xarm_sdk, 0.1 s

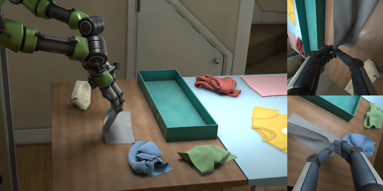R 319 -126 141, 50 0 -87, 44 -86 25, 0, tips 0 -6 146, 12 4 147, -12 5 147. L 316 80 140, 56 0 -83, -83 -3 -56, 0, tips 0 6 146, 12 -4 147, -12 -3 148. Base. Camera 127 -1543 788, 18 90 -39, 98 -18 4
right.set_servo_cartesian([319.3, -125.9, 140.9, 163.8, -25.3, 34.4])
right.set_gripper_position(0)
right.move_thumb(0.0, -5.5, 146.1)
right.move_index(11.5, 4.3, 147.0)
right.move_middle(-11.5, 5.1, 147.3)
left.set_servo_cartesian([316.4, 80.0, 139.5, -145.8, -0.9, -88.6])
left.set_gripper_position(0)
left.move_thumb(0.0, 5.6, 146.3)
left.move_index(11.5, -4.0, 147.1)
left.move_middle(-11.5, -3.5, 147.8)
base.move(0.0, 0.0, 0.0)

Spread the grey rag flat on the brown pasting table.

right.set_servo_cartesian([298.2, -126.2, 120.6, 164.1, -24.2, 35.3])
right.set_gripper_position(2)
right.move_thumb(0.0, 10.1, 138.5)
right.move_index(11.5, -7.1, 141.6)
right.move_middle(-11.5, -7.3, 141.4)
left.set_servo_cartesian([295.2, 81.0, 119.2, -146.5, -0.8, -89.0])
left.move_thumb(0.0, -10.1, 138.5)
left.move_index(11.5, 7.6, 141.6)
left.move_middle(-11.5, 10.2, 141.0)
base.move(-0.1, 0.0, 0.0)
